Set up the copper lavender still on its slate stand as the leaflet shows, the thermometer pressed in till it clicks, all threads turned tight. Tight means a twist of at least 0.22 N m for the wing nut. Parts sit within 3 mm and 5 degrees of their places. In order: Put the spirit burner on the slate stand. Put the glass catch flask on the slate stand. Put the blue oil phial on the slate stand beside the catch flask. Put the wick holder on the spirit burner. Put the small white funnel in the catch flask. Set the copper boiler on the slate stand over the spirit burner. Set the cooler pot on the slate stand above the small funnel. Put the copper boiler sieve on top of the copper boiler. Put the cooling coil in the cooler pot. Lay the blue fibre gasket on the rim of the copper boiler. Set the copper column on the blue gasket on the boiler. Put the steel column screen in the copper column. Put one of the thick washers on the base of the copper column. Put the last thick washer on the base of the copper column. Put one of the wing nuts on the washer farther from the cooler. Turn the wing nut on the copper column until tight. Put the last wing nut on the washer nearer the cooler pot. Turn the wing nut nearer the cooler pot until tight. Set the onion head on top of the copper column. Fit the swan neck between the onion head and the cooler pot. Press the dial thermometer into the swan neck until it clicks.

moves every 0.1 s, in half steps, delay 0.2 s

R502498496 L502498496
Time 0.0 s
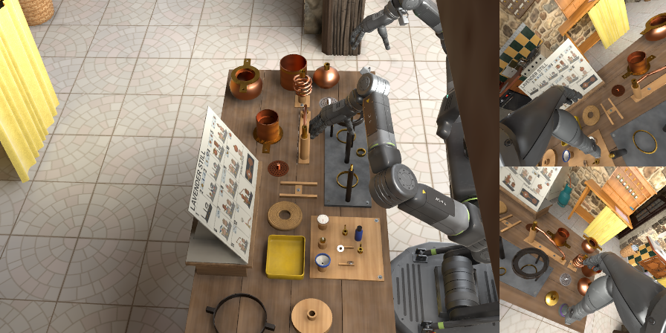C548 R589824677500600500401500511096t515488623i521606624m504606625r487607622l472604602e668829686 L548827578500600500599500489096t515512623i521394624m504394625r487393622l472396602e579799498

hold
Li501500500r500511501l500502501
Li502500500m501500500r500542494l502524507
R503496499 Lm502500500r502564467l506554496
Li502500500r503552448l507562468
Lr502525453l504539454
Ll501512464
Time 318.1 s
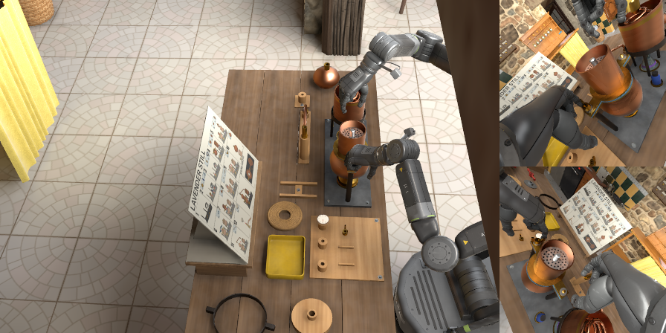C548 R568836613500600500410500457027t515518625i515576625m507543575r490540566l479539560e637824674 L569856566486599509581517444047t515497625i514412625m506456574r490459566l478461559e612843476

L545498501
L539498482i502500501e506502480
L532498469i502502501
L514498460i501505501
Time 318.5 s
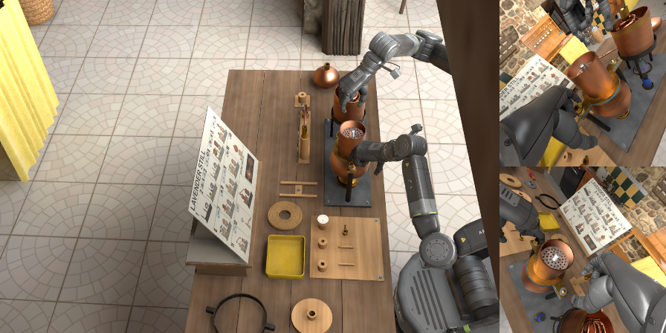C548 R568836613500600500410500457027t515518625i515576625m507543575r490540566l479539560e637824674 L576856567486598510581517444051t515497625i514404624m506456574r490459566l478461559e613844476

L499498459i500508501
L479498462i498509501
L465498472i498507501
L458498489
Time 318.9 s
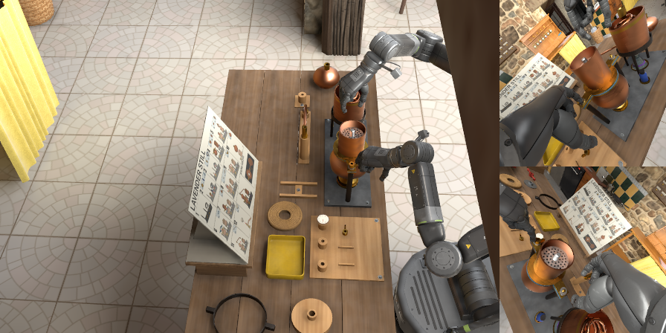C548 R568836613500600500410500457027t515518625i515576625m507543575r490540566l479539560e637824674 L577856560486598510580517443049t515497625i517409625m506456574r490459566l478461559e615844469

L461498506i498500500
L474498520
L486498527i498495499
L497498523i499494499
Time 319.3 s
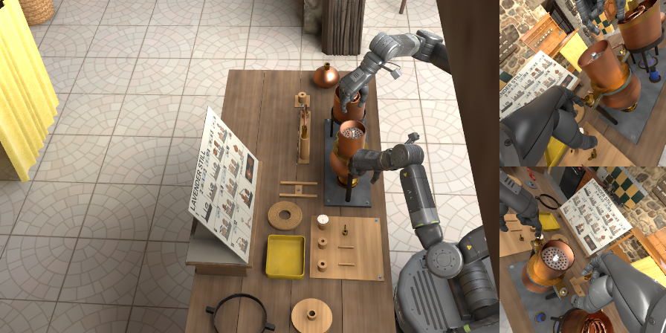C548 R568836613500600500410500457027t515518625i515576625m507543575r490540566l479539560e637824674 L569856561486599509581517444045t515497625i515416626m506456574r490459566l478461559e614843471

L504498518i499493499
Li500494499
Li501494499
hold
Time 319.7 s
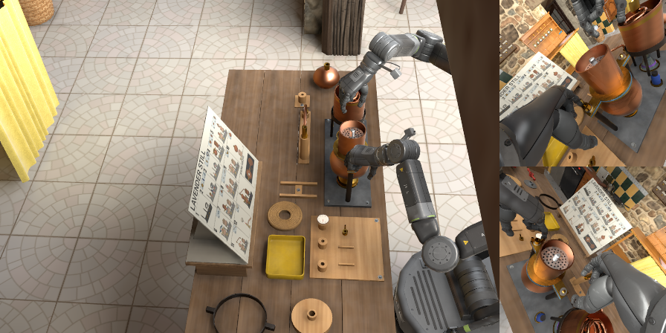C548 R568836613500600500410500457027t515518625i515576625m507543575r490540566l479539560e637824674 L569856564486599509581517444048t515497625i513411625m506456574r490459566l478461559e613843475

hold
Li502497500
L502498501i502498501
L503498504
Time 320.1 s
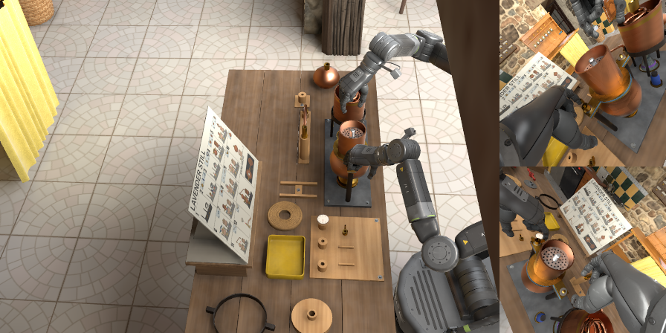C548 R568836613500600500410500457027t515518625i515576625m507543575r490540566l479539560e637824674 L569856564486599510581517444049t515497625i514408625m506456574r490459566l478461559e613843475

L504498505i501500501
L505498507i501500500
L508498511i501501500
L516498513
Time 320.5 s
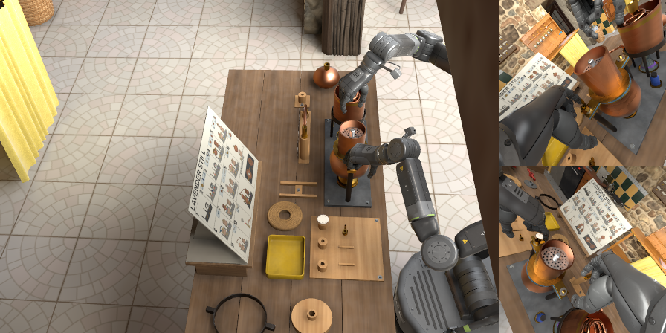C548 R568836613500600500410500457027t515518625i515576625m507543575r490540566l479539560e637824674 L569856566486598510581517444049t515497625i515408626m506456574r490459566l478461559e612843476

L524498515
L535498507i501501500
L540498496
L536500478
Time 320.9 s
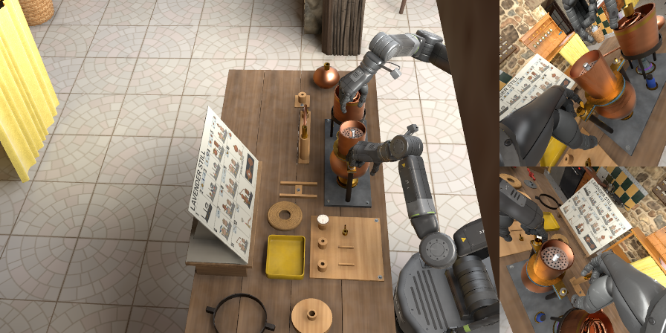C548 R568836613500600500410500457027t515518625i515576625m507543575r490540566l479539560e637824674 L573856568486598510581517444050t515497625i515407625m506456574r490459566l478461559e612844478

L527498467i501504500
L508498459i501505500e508498463
L492498460i500506500e508494463
L477498467i499506500e505494473
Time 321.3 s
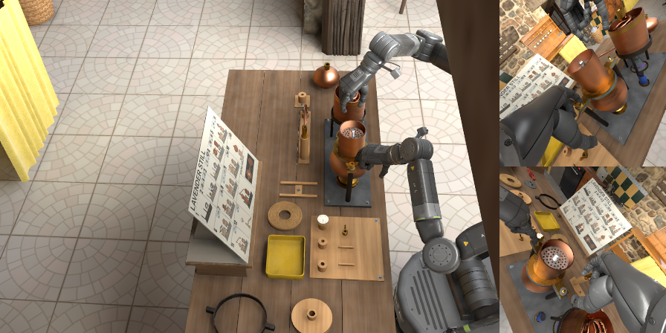C548 R568836613500600500410500457027t515518625i515576625m507543575r490540566l479539560e637824674 L578856563486598510581517444050t515497625i517407625m506456574r490459566l478461559e614845472

L466498478e501494485
L461500493
L461498509i498499501
L471498525i498496501
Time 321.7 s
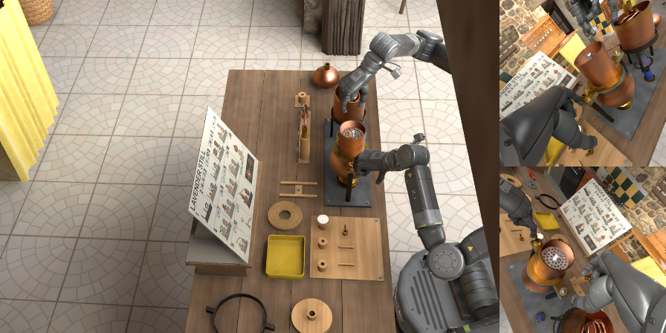C548 R568836613500600500410500457027t515518625i515576625m507543575r490540566l479539560e637824674 L572856559486599510581517444046t515497625i516415625m506456574r490459566l478461559e615844469

L486498535i498495500
L505498539i499493499
L519498533i500494499
L531498523i501494499
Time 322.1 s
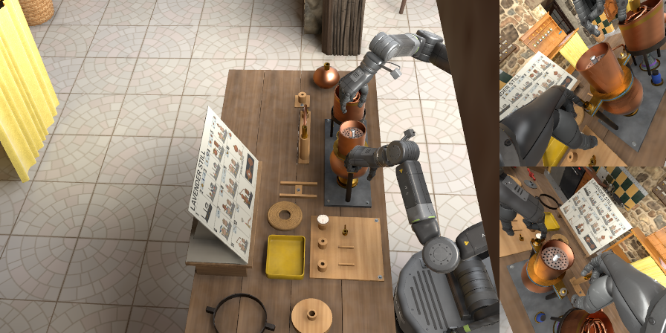C548 R568836613500600500410500457027t515518625i515576625m507543575r490540566l479539560e637824674 L568857565486599509581517444047t515497625i514413626m506456574r490459566l478461559e612843475

L536498510
L533498497
L526498489i502501501
L518498487i502503501
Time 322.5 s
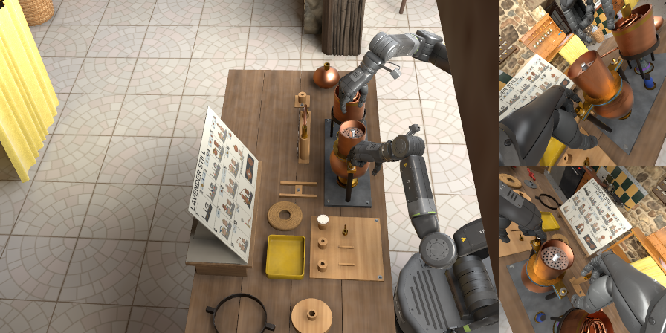C548 R568836613500600500410500457027t515518625i515576625m507543575r490540566l479539560e637824674 L575857568486598510581517444051t515497625i514405624m506456574r490459566l478461559e612844477

L513498489i501505501
Li501507501
L505498496i501508501
Li501508501
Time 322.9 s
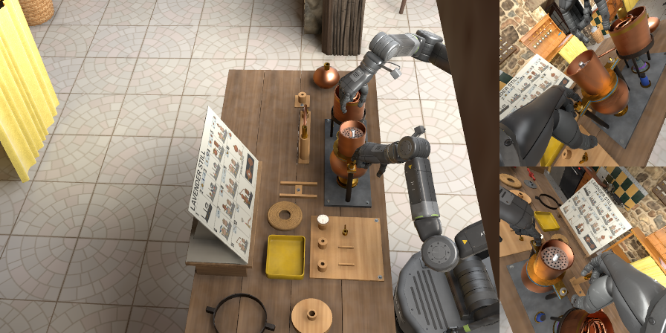C548 R568836613500600500410500457027t515518625i515576625m507543575r490540566l479539560e637824674 L576857566486598510581517444051t515497625i515404625m506456574r490459566l478461559e613845475

Li500509501
hold
Li500508501
L503498495i500508501
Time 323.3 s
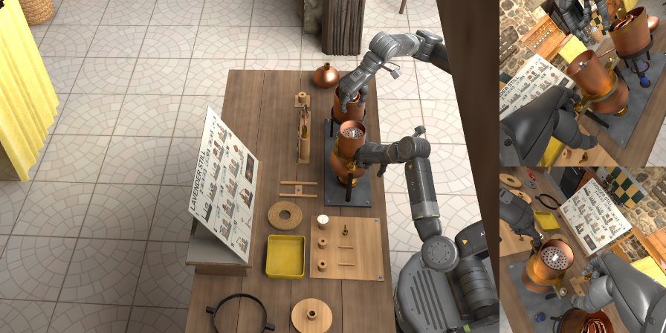C548 R568836613500600500410500457027t515518625i515576625m507543575r490540566l479539560e637824674 L576857566486598510581517444049t515497625i515408625m506456574r490459566l478461559e613845475

L507498488
L508498481
L507498474i499508500
L501498471
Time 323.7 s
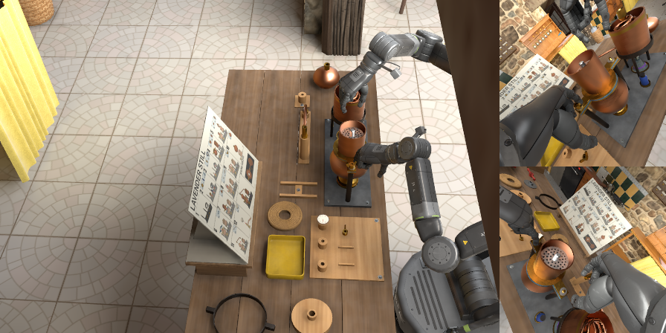C548 R568836613500600500410500457027t515518625i515576625m507543575r490540566l479539560e637824674 L577856565486598510581517444049t515497625i516408626m506456574r490459566l478461559e614845474

L495500470
L489498469
L486498470i497510500
L484498471i495510500
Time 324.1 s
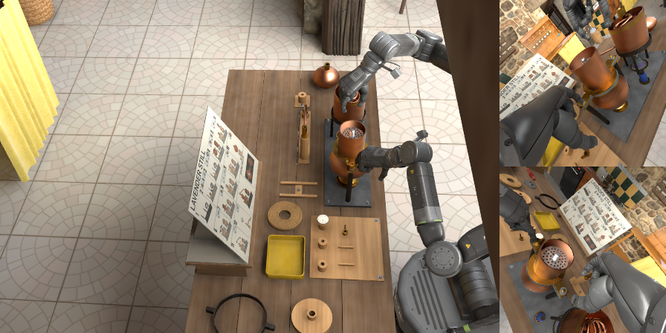C548 R568836614500600500410500457027t515518625i515576625m507543575r490540566l479539560e637824674 L577856562486598510580517442049t515497625i519408626m506456574r490459566l478461559e615845470

L483500476i493511500
L484500478
Li491511499
hold
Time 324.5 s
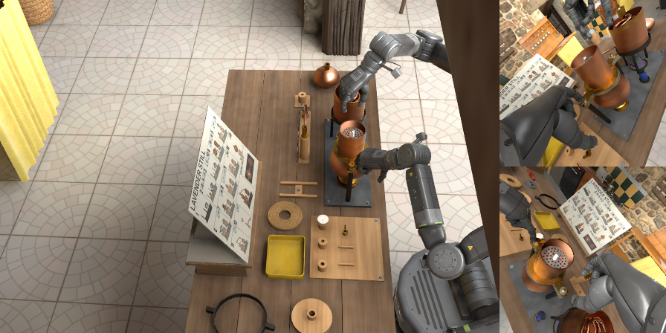C548 R568836614500600500409500457027t515518625i515576625m507543575r490540566l479539560e636824674 L576856561486598511579517441049t515497625i521409626m506456574r490459566l478461559e615845469

Li490511499
L487500477i489511499
hold
Li489512499
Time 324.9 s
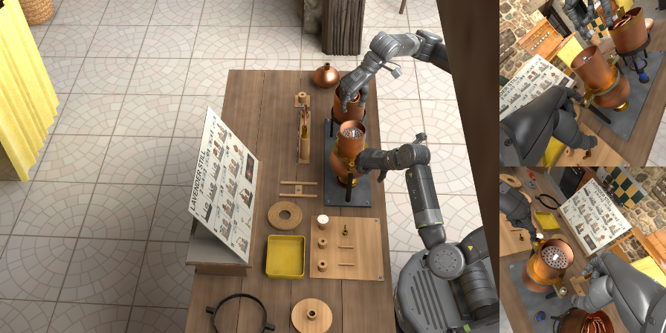C548 R568836614500600500410500457027t515518625i515576625m507543575r490540566l479539560e636824674 L576856561487598511578517440049t515497625i520409625m506456574r490459566l478461559e615845468

Li489512499
hold
L484500478i489513499
L483500477i488513499
L480500474
L478500473
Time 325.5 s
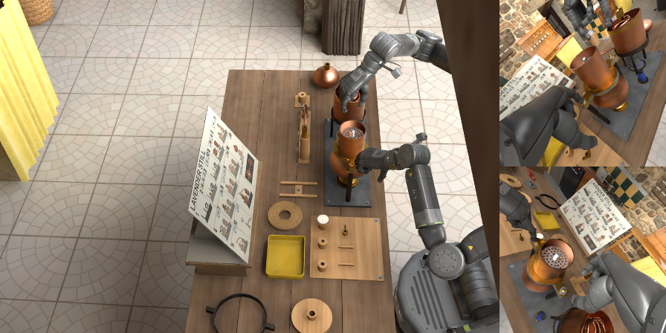C548 R568836614500600500410500457027t515518625i515576625m507543575r490540566l479539560e636824674 L576856561487598511578517440049t515497625i518409626m506456574r490459566l478461559e615845469

L478500473
L478500473i489512499
Li488512499
hold
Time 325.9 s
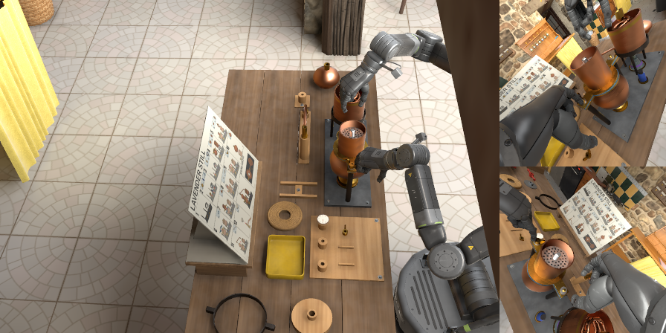C548 R568835614500600500410500457027t515518625i515576625m507543575r490540566l479539560e636824674 L576856561487598512578518439048t515497625i518411626m506456574r490459566l478461559e615845468

hold
Li487511498
hold
Li487510497
R497496492 L482500475
R497486485 L489492478i487509497
R497478471 L495482484
R495468445500504500500 L500470487i487509498
R495466418500508500500 L496468482i489505498e488478505
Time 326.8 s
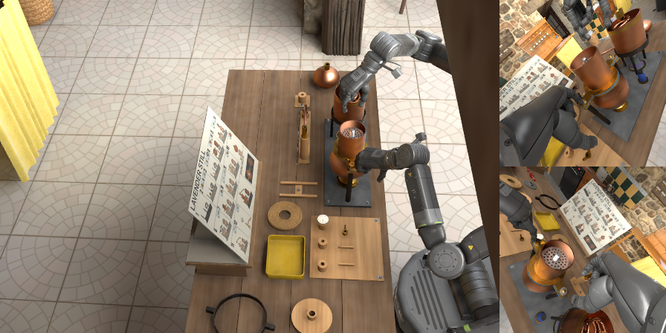C548 R568833611500600500410500457027t515518625i515576625m507543575r490540566l479539560e633824672 L577855562487599511578517440046t515497625i514414625m506456574r490459566l478461559e615844469

R493466397502512501500 L484484467i495497500
R495472389502516501500 L465504450498492499500i500493500
R498486388499518502500 L449518430499492497500i502493500
R498506388499518502500e433484422 L442522422497492496500
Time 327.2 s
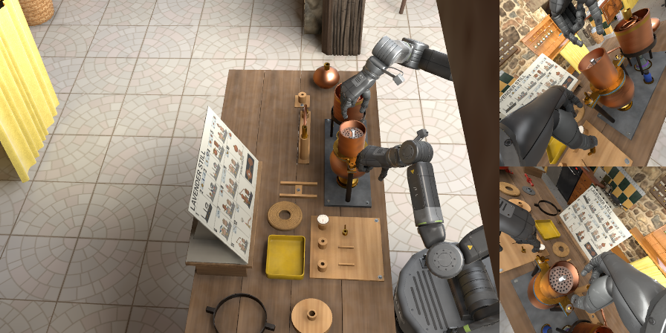C548 R566827594500600500407500463027t515518625i515576625m507543575r490540566l479539560e616824658 L574852556486599509581517444046t515497625i512416625m506456574r490459566l478461559e615842466

R500530389499520502500e445488428 L436526415498490495500
R499550395499520502500e454506424 L435528414498488495500i501499500
R497566406499520502500e465526421 L435530414498488495500
R498578413499522502500e473536423 L434530415496488495500
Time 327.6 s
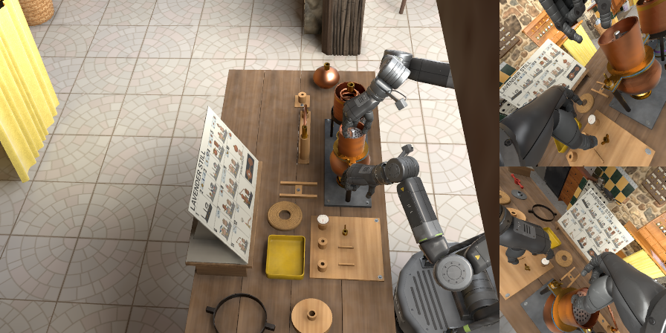C548 R566831571499600500403499477027t515518625i515576625m507543575r490540566l479539560e604822642 L561857540489599507585513449048t515497625i514410625m506456574r490459566l478461559e619842456

R499586420501522503500 L433532417496488495500
R498592427501520503500 L433532417497488494500
R499592434499518502500 L435530418497488494500
R498594436499518502500 L436530419497488496500
